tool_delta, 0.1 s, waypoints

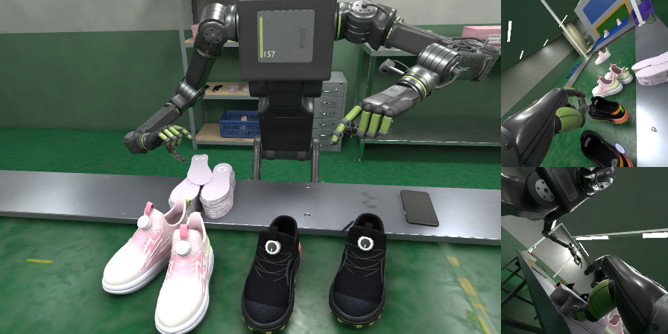R -220 436 974, 76 39 -52, 39 -91 -12, 46, tips 15 5 124, 15 88 125, 7 43 74, -10 40 66, -21 39 59. L 217 286 624, -30 94 -16, 83 34 44, 0, tips 33 -78 95, 29 -110 122, 5 -40 64, -10 -38 59, -22 -38 54. Camera 513, -1 46 89, 100 3 0

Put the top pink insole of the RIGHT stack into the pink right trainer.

R494506496513504493499t500500500i500500500m500500500r500500499l501500499 L499500500500500500500t500499500i500500500m500500501r500500501l500500500
